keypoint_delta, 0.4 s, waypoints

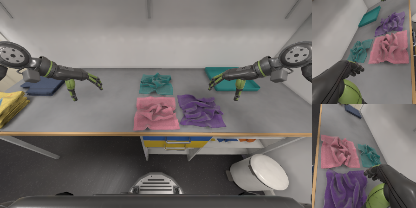R 304 321 351, -1 100 1, -76 -1 65, 96, tips 15 -10 124, 21 102 125, 4 104 125, -13 104 122, -28 103 103. L -306 319 349, 1 100 1, -75 2 -66, 96, tips 15 9 124, 21 -102 125, 4 -104 125, -13 -105 122, -28 -102 104. Base. Head 0 49. Camera 1345, 0 75 66, 100 0 0

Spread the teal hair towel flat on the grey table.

R461520549466499519535501479t500521501i500476500m500479500r500480500l501482506 L539520551538499524463501474t500473500i500525500m500521500r500520500l500518506 B500500500 E500500
